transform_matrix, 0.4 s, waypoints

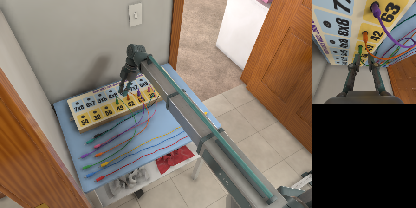R 695 -549 111, 24 41 -88, -86 52 0, 21. Base. Camera 378 222 1030, 11 -62 -78, -98 -20 2
matrix: -0.456 -0.856 0.244 0.695 -0.752 0.518 0.408 -0.549 -0.476 0.002 -0.880 0.111; gripper: 0.021
base: 0.000 0.000 0.000

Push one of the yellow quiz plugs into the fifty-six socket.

matrix: -0.560 -0.822 0.100 0.617 -0.809 0.569 0.146 -0.549 -0.177 0.001 -0.984 0.155
